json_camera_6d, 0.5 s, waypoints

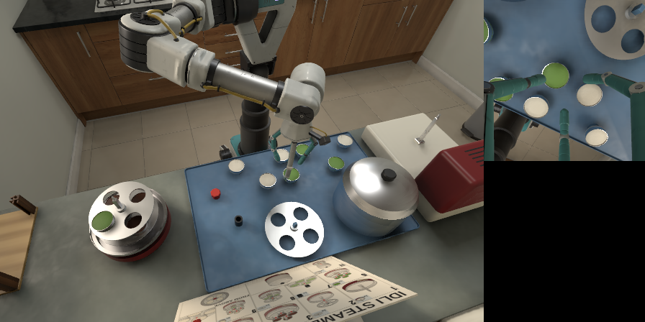R 144 12 802, 0 62 79, -96 24 -18, 64, tips 0 -39 199, 34 19 200, -33 19 199. Base. Camera 734, -1 -62 -79
{"arm": {"position": [0.144, 0.012, 0.802], "rotation": [0.296, 0.751, -0.590, -0.955, 0.235, -0.180], "gripper": 0.064, "thumb": [0.000, -0.039, 0.199], "index": [0.034, 0.019, 0.200], "middle": [-0.033, 0.019, 0.199]}, "base": [0.000, 0.000, 0.000]}

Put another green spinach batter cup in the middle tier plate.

{"arm": {"position": [0.162, 0.017, 0.820], "rotation": [0.308, 0.747, -0.589, -0.951, 0.251, -0.179], "gripper": 0.064, "thumb": [0.000, -0.038, 0.199], "index": [0.033, 0.020, 0.200], "middle": [-0.033, 0.019, 0.199]}, "base": [0.000, 0.000, 0.000]}
